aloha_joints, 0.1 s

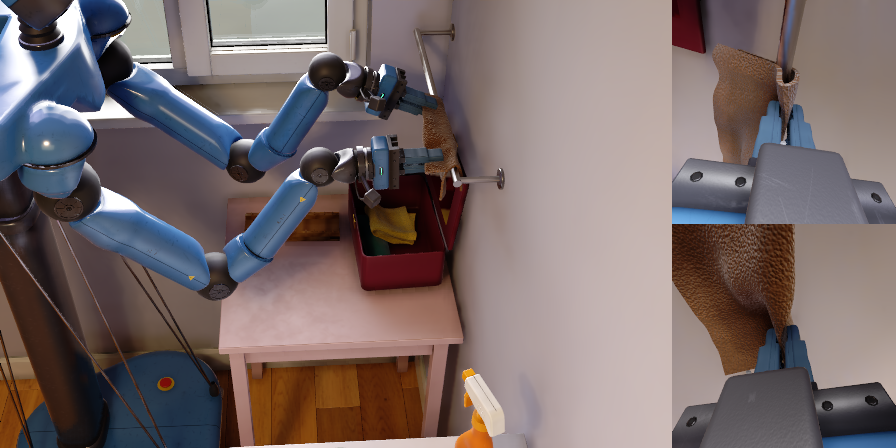R joints -13 34 108 -16 -51 -80, 749 -107 501, 100 1 4, -4 -1 100, 9. L joints -20 52 99 -18 -85 99, 753 47 518, 92 0 -39, 39 0 92, 11. Torso joints 608. Base. Camera 496 -1392 1468, 4 75 -66, 100 -5 0
[-0.345, 0.908, 1.724, -0.316, -1.489, 1.735, 0.12, -0.234, 0.600, 1.891, -0.286, -0.898, -1.392, 0.09, 0.608, 0.000, 0.000, 0.000]

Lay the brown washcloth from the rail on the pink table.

[-0.348, 0.906, 1.739, -0.319, -1.505, 1.732, 0.05, -0.237, 0.594, 1.907, -0.288, -0.906, -1.388, 0.06, 0.607, 0.001, 0.000, 0.000]
